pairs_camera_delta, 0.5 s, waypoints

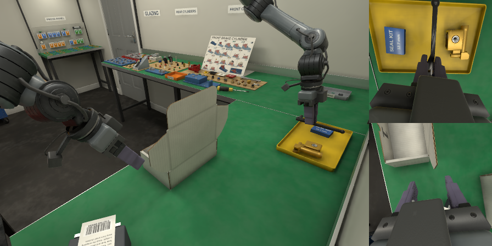R -134 84 488, 47 58 66, 68 23 -69, 60. L 483 -11 759, 20 92 33, -80 35 -49, 15. Base. Camera 498, -6 -86 -50

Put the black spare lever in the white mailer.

R: position x=+0 y=+0 z=+0 | L: position x=-11 y=-20 z=-13 rotation rx=-0.3 ry=-0.3 rz=+0.5 grip=-15 | base forward=+0 left=+0 turn_left=+0.0
